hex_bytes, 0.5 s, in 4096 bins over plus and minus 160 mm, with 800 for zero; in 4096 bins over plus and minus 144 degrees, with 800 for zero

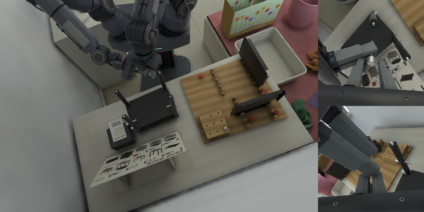R -157 755 430, 87 42 -25, -44 46 -77, 5. L -161 723 414, -6 99 -10, 87 0 -50, 26. Base. Camera 1092, -16 93 35, 99 17 0

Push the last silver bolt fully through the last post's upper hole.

7EF80E7E6805802808FEF7668AD73F7FD7F57FDC2B800800800
